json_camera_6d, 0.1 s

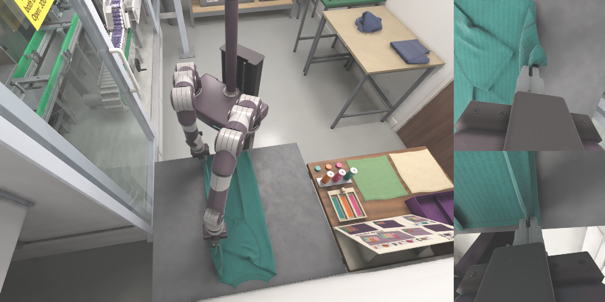R -131 41 1274, 15 45 88, -98 21 6, 5. L -49 394 947, -1 73 69, -100 6 -8, 4. Base. Camera 1302, -1 -52 -85
{"right": {"position": [-0.131, 0.041, 1.274], "rotation": [0.161, 0.868, -0.469, -0.975, 0.213, 0.058], "gripper": 0.005}, "left": {"position": [-0.049, 0.394, 0.947], "rotation": [0.093, 0.683, -0.724, -0.996, 0.056, -0.075], "gripper": 0.004}, "base": [0.000, 0.000, 0.000]}

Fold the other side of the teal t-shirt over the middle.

{"right": {"position": [-0.125, 0.040, 1.275], "rotation": [0.162, 0.872, -0.462, -0.975, 0.215, 0.064], "gripper": 0.006}, "left": {"position": [-0.024, 0.392, 0.949], "rotation": [0.145, 0.696, -0.703, -0.989, 0.099, -0.106], "gripper": 0.006}, "base": [0.000, 0.000, 0.000]}
